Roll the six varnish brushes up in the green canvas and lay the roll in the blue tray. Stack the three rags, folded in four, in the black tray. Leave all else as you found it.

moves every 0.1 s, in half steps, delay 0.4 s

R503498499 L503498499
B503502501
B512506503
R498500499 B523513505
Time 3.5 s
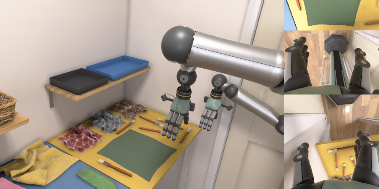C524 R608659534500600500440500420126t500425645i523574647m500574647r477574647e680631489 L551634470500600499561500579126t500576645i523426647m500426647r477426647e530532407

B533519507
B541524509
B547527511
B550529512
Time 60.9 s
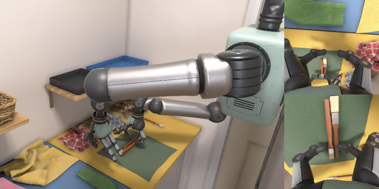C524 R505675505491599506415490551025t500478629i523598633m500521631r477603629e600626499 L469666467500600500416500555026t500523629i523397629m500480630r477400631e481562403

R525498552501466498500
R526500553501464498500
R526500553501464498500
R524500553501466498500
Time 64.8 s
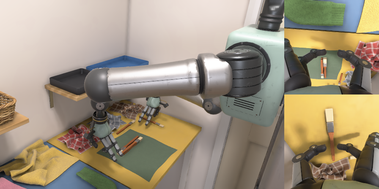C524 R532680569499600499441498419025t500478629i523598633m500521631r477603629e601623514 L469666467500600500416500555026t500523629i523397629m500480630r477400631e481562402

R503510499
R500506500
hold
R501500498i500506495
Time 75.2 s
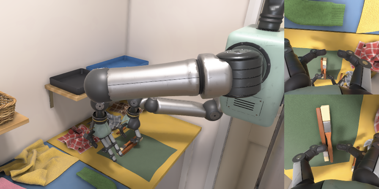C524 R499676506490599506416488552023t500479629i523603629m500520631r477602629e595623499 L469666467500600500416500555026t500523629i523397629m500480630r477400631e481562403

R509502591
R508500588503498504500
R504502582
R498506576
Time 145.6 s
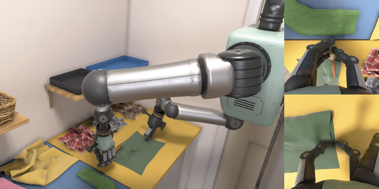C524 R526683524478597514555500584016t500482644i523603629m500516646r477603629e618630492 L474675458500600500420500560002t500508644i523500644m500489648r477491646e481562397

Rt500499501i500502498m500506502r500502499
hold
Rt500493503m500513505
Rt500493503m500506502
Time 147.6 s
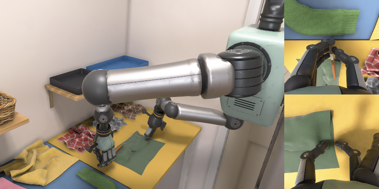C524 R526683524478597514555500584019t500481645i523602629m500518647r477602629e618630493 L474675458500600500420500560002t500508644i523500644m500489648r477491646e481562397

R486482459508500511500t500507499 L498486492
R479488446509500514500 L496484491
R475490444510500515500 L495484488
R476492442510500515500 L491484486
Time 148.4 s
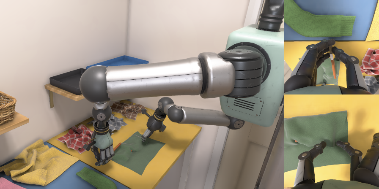C524 R521677511468592521555500584027t500476645i523602629m500521647r477602629e620631493 L472671456500600500420500560002t500508644i523500644m500489648r477491646e480559394

R492518494 L490490485
R495516497 L490492488t500489495i500502498m500512495
R496514498 L494492490
R497510501 L498494492
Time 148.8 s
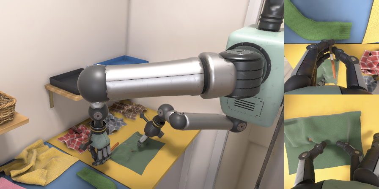C524 R516678502461589525555500584026t500477645i523602629m500521647r477602629e620630486 L469668452500600500420500560002t500508644i523500644m500489648r477491646e480556390

R501508503502500501500 L499496493
R502504501 L500496496i500500501
R502502501 L501496498
hold
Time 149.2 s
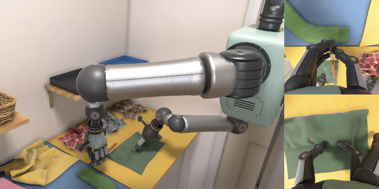C524 R514682501461589525555500584026t500477645i523602629m500521647r477602629e620630484 L467667449500600500420500560002t500508644i523501643m500489647r477491646e480555388

hold
hold
hold
hold
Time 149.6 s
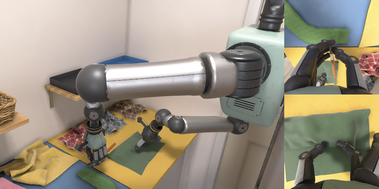C524 R514682501460588526555500584025t500478645i523602629m500521647r477602629e620630483 L466666448500600500420500560002t500508644i523501644m500489647r477491646e480555387

hold
hold
hold
hold
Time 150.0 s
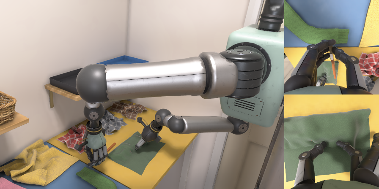C524 R514682501460588526555500584025t500478645i523602629m500521647r477602629e620630483 L466666448500600500420500560002t500508644i523501644m500489647r477491646e480555387

Rt500499500
hold
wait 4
R504500502t500502500m500497500
R504498502t500505500m500495500
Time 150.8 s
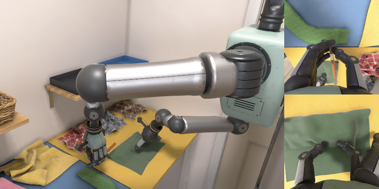C524 R514682501460588526555500584026t500477645i523602629m500521647r477602629e620630483 L466666448500600500420500560002t500508644i523501644m500489647r477491646e480555387

R503496499m500495500
Rt500505500m500495500
R502498501t500505500m500495500
Rt500505500m500495500
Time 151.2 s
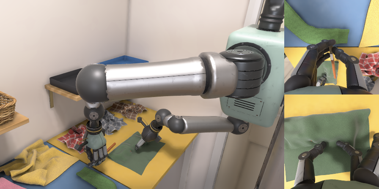C524 R514682501461588526555500584023t500478645i523602629m500519647r477602629e620630483 L466666448500600500420500560002t500508644i523501644m500489647r477491646e480555387

Rt500505500m500495500
Rt500505500m500495500
Rt500505500m500495500
Rt500505500m500495500
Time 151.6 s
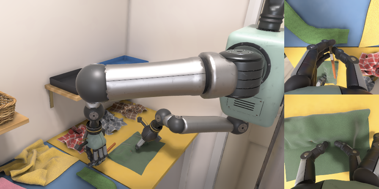C524 R514682501461588526555500584011t500484645i523602629m500513647r477602629e620630483 L466666448500600500420500560002t500508644i523501644m500489647r477491646e480555387

Rt500505500m500494500
Rt500505500m500494500
Rt500505500m500494500
Rt500505500
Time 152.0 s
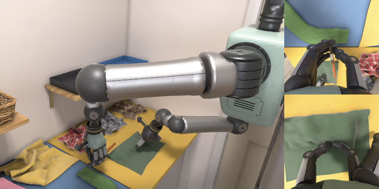C524 R514682501461588526555500584001t500489645i523602629m500508647r477602629e620630483 L466666448500600500420500560002t500508644i523501644m500489647r477491646e480555387

Rt500506499
Rt500505498m500492496
Rt500509496i500498502m500485493r500496503
Rt500510495i500495504m500483492r500494505
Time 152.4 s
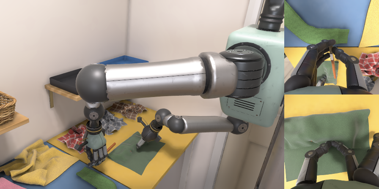C524 R514682501461588526555500584000t500492646i523602629m500505649r477602629e620630483 L466666448500600500420500560002t500508644i523501644m500489647r477491646e480555387

R503498499i500494505r500494505
R503494499i500494505r500494505
R503490499i500494505r500494505
R503486499t500510495i500493505m500482491r500493505
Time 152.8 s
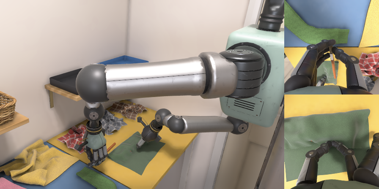C524 R514682501461588526555500584000t500493646i523601630m500505648r477599632e620630484 L466666448500600500420500560002t500508644i523501644m500489647r477491646e480555387

R504484502t500511495i500493504m500479490r500493504
R502484501t500513494i500493504m500477488r500494504
R503484499t500501499i500493504m500499498r500495503
R503484499i500501500r500502499e493500514
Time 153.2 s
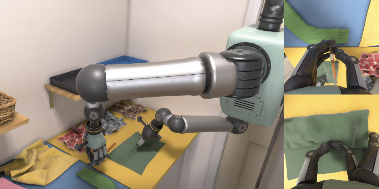C524 R514681501461588526555500584000t500493645i523594636m500505649r477593637e620630484 L466666448500600500420500560002t500508644i523501644m500489647r477491646e480555387

R504486500i500508495r500508494
R504488500t500506497m500491495
R502492501t500505498i500501499m500491496r500501499
Ri500499501m500492497r500499500 Lr500504499
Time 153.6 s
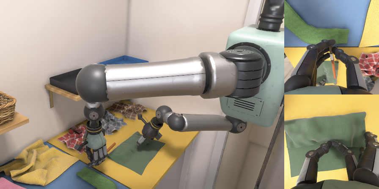C524 R514677501461588526555500584000t500493645i523586640m500507648r477587641e618630486 L466666448500600500420500560002t500508644i523501644m500489647r477491646e480555387

Rr500498501
R503498499t500504499m500493497
Rt500503499m500494497r500501500
Ri500501499r500502499
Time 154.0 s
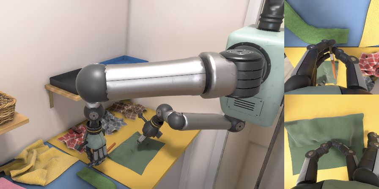C524 R514676501461588526555500584000t500493645i523593636m500507647r477593637e618630487 L466666448500600500420500560002t500508644i523501644m500489647r477491646e480555387

Rt500502499i500503498m500495498r500503498
Rt500503498m500494497
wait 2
Ri500498501r500499501
R502500501t500499499i500499500m500497498r500500501
R504504502t500490500i500504497m500507499r500504497
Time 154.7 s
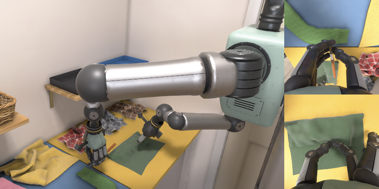C524 R514676501461588526555500584000t500493645i523595636m500507647r477595635e618630488 L466666448500600500420500560002t500508644i523501644m500489647r477491647e480555387

R504506500t500482500i500508494m500516500r500507494
R504506500t500482500i500508494m500518500r500505495
R503506499t500487500i500505496m500513500r500503497
R503506499t500494500m500506500
R504506502
R504506502
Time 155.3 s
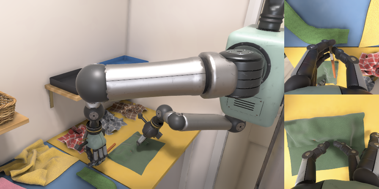C524 R515677501461588526555500584020t500480645i523600631m500518647r477597634e619630487 L466666448500600500420500560002t500508644i523501644m500489647r477491647e480555387

R504506500r500505496
R503506499m500499500
R502508501t500501500
R502508501r500504496
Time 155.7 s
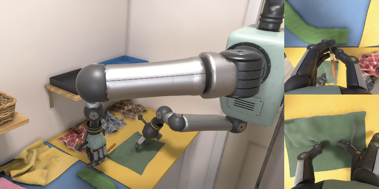C524 R515679501461588526555500584032t500475645i523603629m500524647r477595636e619630486 L466666448500600500420500560002t500508644i523501644m500489647r477491647e480555387

R504508502r500504497
R504508500
R504508500r500504496
R502506501r500502498
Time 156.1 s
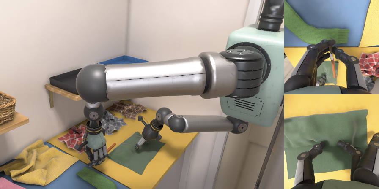C524 R515681501461588526555500584031t500475645i523603629m500523647r477600632e620630484 L466666448500600500420500560002t500508644i523501644m500489647r477491647e480555387

R502504501
hold
R504504502
Rt500499501
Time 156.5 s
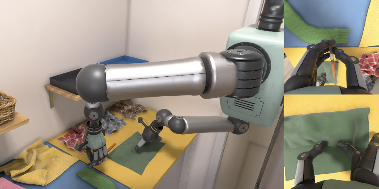C524 R515682501460588526555500584030t500476645i523603629m500523647r477603629e621630483 L466666448500600500420500560002t500508644i523501644m500489647r477491647e480555387

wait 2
Rt500502501m500497500
Rt500504500m500495500
Rt500505500m500495500
Rt500505500m500495500
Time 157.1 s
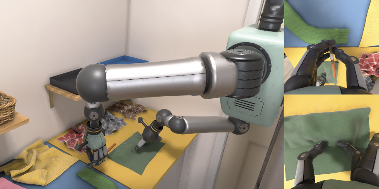C524 R515682501460588526555500584030t500476645i523603629m500523647r477603629e621630483 L466666448500600500420500560002t500508644i523501644m500489647r477491647e480555387

Rt500505500m500495500 Li500499500r500505498
Rt500505500m500495500
Rt500506500m500495500
Rm500495500
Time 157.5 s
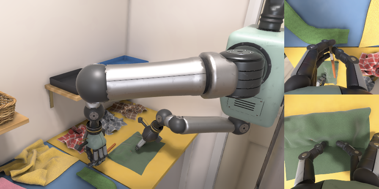C524 R515682501460588525554500584023t500478645i523603629m500518647r477603629e621630483 L466666448500600500420500560002t500508644i523501644m500489647r477491647e480555387

Rt500506500m500495500
Rt500506500m500495500
Rt500507500m500495500
Rt500507499m500494500
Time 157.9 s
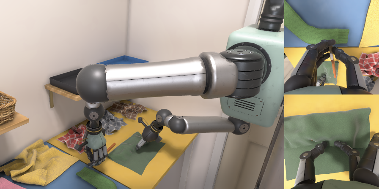C524 R514682501460588525555501584014t500481645i523603629m500513647r477603629e621630483 L466666448500600500420500560002t500508644i523501644m500489647r477491646e480555387

Rt500507499m500494500
Rt500507499m500494500
Rt500507499m500495499
hold
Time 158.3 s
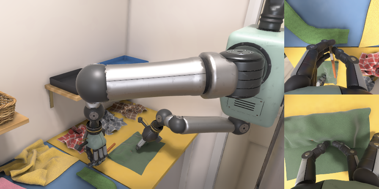C524 R514682501460588525555501584005t500485646i523603629m500507647r477603629e621630483 L466666448500600500420500560002t500508644i523501644m500489647r477491646e480555387

Rt500506499
Rt500507499
hold
Rt500507499m500496499
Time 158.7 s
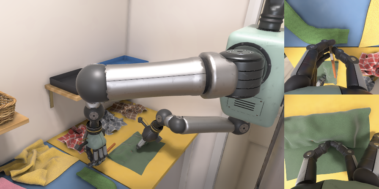C524 R514682501460588526555501584000t500489646i523603629m500503647r477603629e621630483 L466666448500600500420500560002t500508644i523501644m500489647r477491646e480555387

Rt500508499
L502498501
Rt500508496i500499501m500488494r500498502
Rt500514493i500496503m500478489r500494505
Rt500519489i500493506m500471483
Rt500519490i500493505r500494505
Ri500494505r500494505
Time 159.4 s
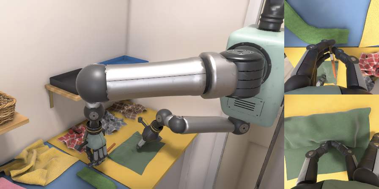C524 R514682500460588526554501584000t500492647i523603629m500505649r477603629e621630483 L466666448500600500420500560002t500508644i523501644m500489647r477491646e480555387

Ri500494505r500494505
Ri500493504r500493505
Ri500494504r500493505 Li500499501
Ri500495503r500496503
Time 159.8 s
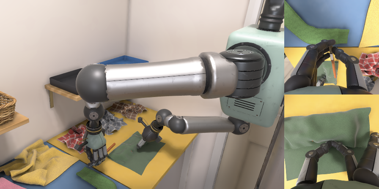C524 R514682501460588526555500584000t500493645i523596635m500504648r477597634e621630483 L466666448500600500420500560002t500508644i523501644m500489647r477491646e480555387

Ri500493504r500495503
Ri500494503r500498502
hold
Ri500496502r500496502
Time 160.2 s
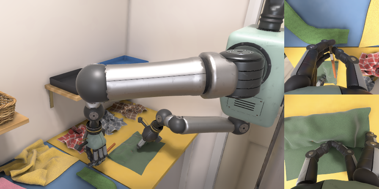C524 R514682501460588526555500584000t500493645i523589640m500504648r477591638e621630483 L466666448500600500420500560002t500508644i523501644m500489647r477491646e480555387

Ri500496502
Ri500496502r500495503
Rr500493504
R505504503i500498501
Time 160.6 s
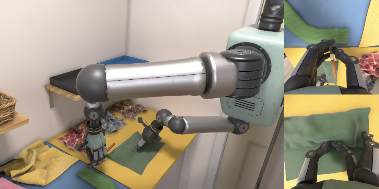C524 R514682501460588526555500584000t500493645i523582643m500504648r477590639e621630483 L466666448500600500420500560002t500508644i523500644m500489647r477491646e480555387

R505500503
R504494500r500493504
R503488499
R503486499r500494503
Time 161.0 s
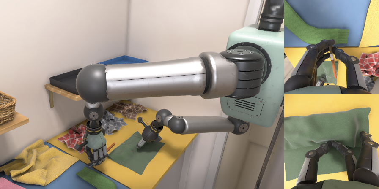C524 R515682501461588526555499584000t500493645i523579645m500504648r477589640e621630484 L466666448500600500420500560002t500508644i523500644m500489647r477491646e480555387

R503484499
R503484499r500497501
R502484501r500497501e493500512
R502486501t500502500i500505497m500500499r500502499e493500514
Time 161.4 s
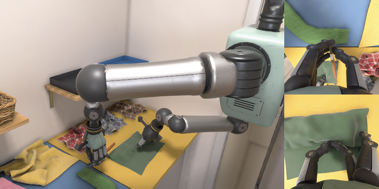C524 R515681501461588526555499584000t500493645i523578645m500504648r477583643e620630484 L466666448500600500420500560002t500508644i523500644m500489647r477491646e480555387

R502488501i500513493r500512493
R503490499t500501499i500518490m500500499r500517490
Ri500517489r500517489
R502496501t500502498i500512491m500497498r500512492
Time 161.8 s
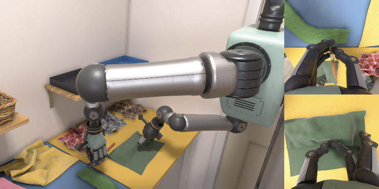C524 R515678501461588526555500584000t500493646i523578645m500504648r477579645e619630487 L466666448500600500420500560002t500508644i523500644m500489647r477491646e480555387

Rt500504498m500494497
Rt500505498i500502498m500493497r500502499
Rt500505498i500497502m500492497
Ri500494504m500493497r500498502
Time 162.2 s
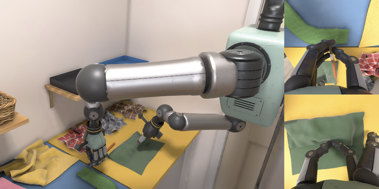C524 R515676501461588526555500584000t500492645i523597634m500507648r477597633e618630487 L466666448500600500420500560002t500508644i523500644m500489647r477491646e480555387

Rt500504498i500495504r500498502
Rm500494497
Ri500498502
Ri500498502r500499501
R504498500t500502499i500499501m500496498 L507498499
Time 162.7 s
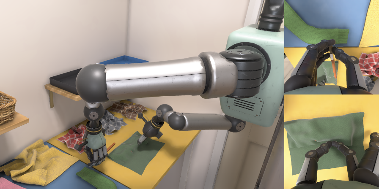C524 R515676501461588526555500584000t500493645i523596634m500506647r477599632e618630487 L466666448500600500420500560002t500508644i523500644m500489647r477491646e480555387

Rt500494500i500503498m500504499r500502498 L518498496
R505498503t500485500i500508494m500514500r500504496 L534498491
R506498506t500482500i500509493m500517500 L556498484
R509498509r500503498 L572498479
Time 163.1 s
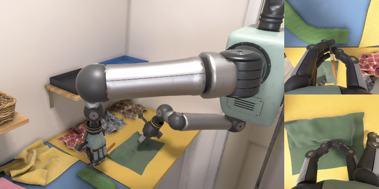C524 R515676501461588526555500584000t500493645i523593637m500507647r477597634e618630487 L466666448500600500420500560002t500508644i523500644m500489647r477491646e480555387

R510496510 L581498480
R512496511t500496500r500504497 L585498484497500496500
R513498514m500501500r500504496 L585500493495502493500e499504515
R514498516 L582504503490502488500
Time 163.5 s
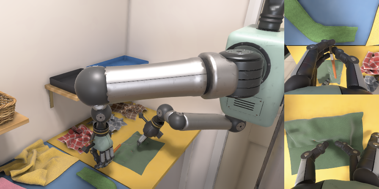C524 R516676502461588526555500584025t500478645i523601630m500521647r477597634e619630488 L477667445500600500420500560002t500508644i523500644m500489647r477491646e480556382

R516498517t500501500m500499500r500503497 L579508517484504483500
R517498518 L579510526481504476500
R518498521 L577508530479504475500
R519496519 L577508530479504475500e509518593
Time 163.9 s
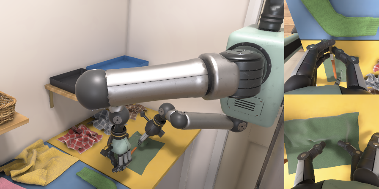C524 R518676505461588526555500584032t500474645i523601630m500524647r477600632e622631489 L495667443504600497421506561002t500508644i523500644m500489647r477491646e480557384

R520496517 L579510531479504475500e514508598
R517496518 L569510528483504477500e518514589
R514498516 L556514523487504482500
R511498513 L540520514490502488500
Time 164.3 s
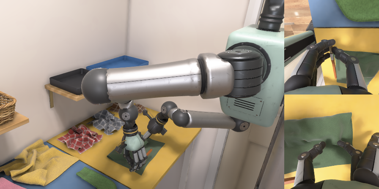C524 R522676509461588526555500584030t500475645i523601630m500523647r477600631e625631490 L512669449522596481426529561002t500508644i523500644m500488647r477491646e481562403

R510498510 L521526507495502493500
R511498508 L508528502
R510498507 L504526500
R506498506 L503522499
